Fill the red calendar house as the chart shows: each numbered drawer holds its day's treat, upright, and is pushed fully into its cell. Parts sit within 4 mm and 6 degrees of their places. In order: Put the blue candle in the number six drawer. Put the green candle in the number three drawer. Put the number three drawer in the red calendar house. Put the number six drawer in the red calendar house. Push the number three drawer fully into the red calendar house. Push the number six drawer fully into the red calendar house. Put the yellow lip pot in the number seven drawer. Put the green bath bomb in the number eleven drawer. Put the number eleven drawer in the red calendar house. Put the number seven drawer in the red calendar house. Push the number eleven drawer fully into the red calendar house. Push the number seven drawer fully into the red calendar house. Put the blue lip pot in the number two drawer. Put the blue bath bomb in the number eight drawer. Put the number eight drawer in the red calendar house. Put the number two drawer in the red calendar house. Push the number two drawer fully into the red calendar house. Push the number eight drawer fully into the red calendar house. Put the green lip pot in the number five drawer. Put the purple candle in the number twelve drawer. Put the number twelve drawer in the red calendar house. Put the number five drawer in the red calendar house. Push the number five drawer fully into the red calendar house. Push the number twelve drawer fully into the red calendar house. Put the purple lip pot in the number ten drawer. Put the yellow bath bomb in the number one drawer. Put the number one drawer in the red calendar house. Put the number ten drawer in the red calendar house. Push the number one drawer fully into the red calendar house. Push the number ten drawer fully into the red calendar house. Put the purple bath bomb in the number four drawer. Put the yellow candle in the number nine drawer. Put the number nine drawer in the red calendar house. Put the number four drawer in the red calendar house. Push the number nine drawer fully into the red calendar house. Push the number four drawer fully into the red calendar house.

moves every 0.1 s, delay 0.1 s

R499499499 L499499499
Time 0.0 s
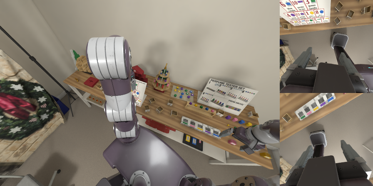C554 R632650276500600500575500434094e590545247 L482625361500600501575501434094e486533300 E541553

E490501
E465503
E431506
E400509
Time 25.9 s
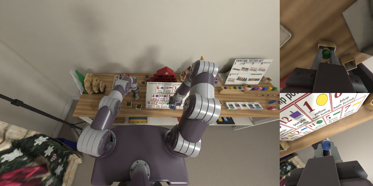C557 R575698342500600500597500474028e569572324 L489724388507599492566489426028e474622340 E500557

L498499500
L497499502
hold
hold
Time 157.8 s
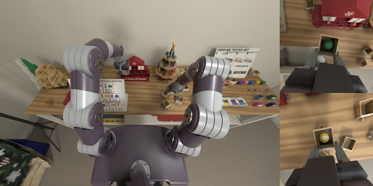C557 R570671363500597526600500500052e561557310 L473635387504597526599500486052e462547309 E500557

L516534510
L516534511
L516533511
L516534511
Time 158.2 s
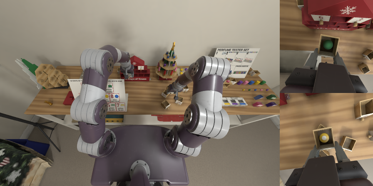C557 R570671363500597526600500500052e561557310 L481649392504597526599500486052e466556318 E500557

L516534510
L515534510501500500500
L512534508
L508534507
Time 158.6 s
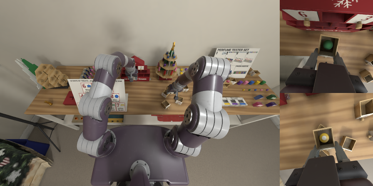C557 R570671363500597526600500500052e561557310 L487664397504597526599500486052e471566326 E500557

L503529509
L500522510
L499513507
hold
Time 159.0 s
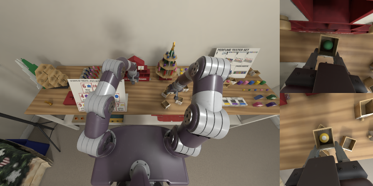C557 R570671363500597526600500500052e561557310 L489675401504597526599500486052e473576331 E500557

hold
hold
hold
hold
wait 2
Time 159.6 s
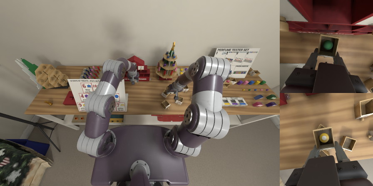C557 R570671363500597526600500500052e561557310 L489676401504596526599500486052e473578332 E500557

L498499499
hold
hold
hold
L498500500504500500500
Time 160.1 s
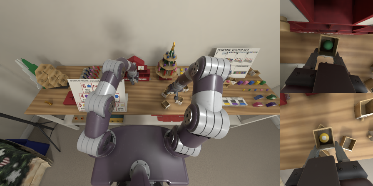C557 R570671363500597526600500500052e561557310 L489676401504596526599500486052e473578332 E500557

L498501500507500499500
L498501500509500499500
L498501501508500499500
L499500504505500499500
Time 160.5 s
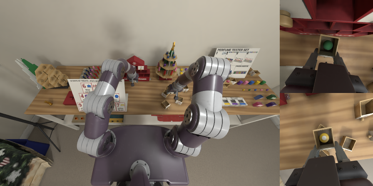C557 R570671363500597526600500500052e561557310 L488676402505593535599500486052e473576331 E500557

L499500506
L500499505
hold
L498500499
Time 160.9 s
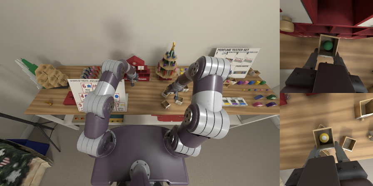C557 R570671363500597526600500500052e561557310 L488677404505593538599500486052e473577331 E500557

L496502499500499500500
L497501501498497500500
L498500502496494501500
L500498503494492501500
